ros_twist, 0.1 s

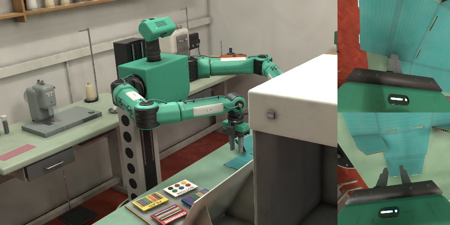R 627 -131 863, -1 0 -100, 100 -8 -1, 34. L 661 254 815, 1 0 -100, -8 -100 0, 0. Base. Camera 1627 -1589 1650, -65 69 -32, 74 66 -8

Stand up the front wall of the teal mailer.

right_twist: {linear: {x: -0.004, y: -0.005, z: 0.004}, angular: {x: 0.00, y: 0.00, z: 0.00}}
right_gripper: {position: 0.034}
left_twist: {linear: {x: 0.000, y: 0.000, z: 0.000}, angular: {x: 0.00, y: 0.00, z: 0.00}}
left_gripper: {position: 0.000}
cmd_vel: {linear: {x: 0.000, y: 0.000}, angular: {z: 0.00}}
